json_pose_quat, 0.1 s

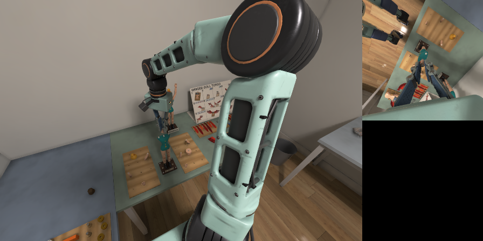R 458 -15 330, 1 -1 -100, 70 71 0, 13. Base. Camera -3 100 766, 70 -32 -64, -41 -91 0
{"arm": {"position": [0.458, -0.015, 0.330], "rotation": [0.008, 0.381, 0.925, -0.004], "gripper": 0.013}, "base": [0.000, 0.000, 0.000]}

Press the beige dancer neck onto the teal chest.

{"arm": {"position": [0.459, -0.015, 0.311], "rotation": [0.009, 0.381, 0.925, -0.004], "gripper": 0.000}}
